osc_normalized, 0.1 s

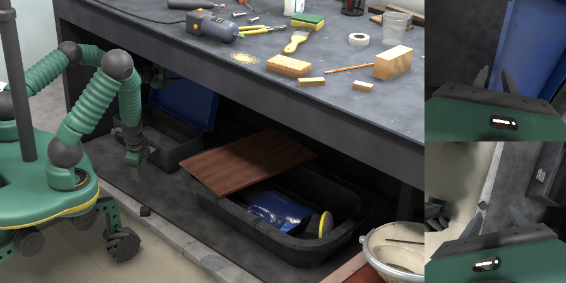R 401 -93 249, 28 27 -92, 77 52 38, 69. L 869 238 377, 96 0 -27, -27 0 -96, 36. Base. Camera -702 -1706 1508, 58 64 -51, 74 -67 0

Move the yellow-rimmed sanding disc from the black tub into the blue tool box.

[0.000, 0.000, 0.000, 0.000, 0.000, 0.000, -0.26, -0.113, -0.014, 0.002, -0.031, 0.027, 0.014, 0.34, 0.000, 0.000, 0.000]
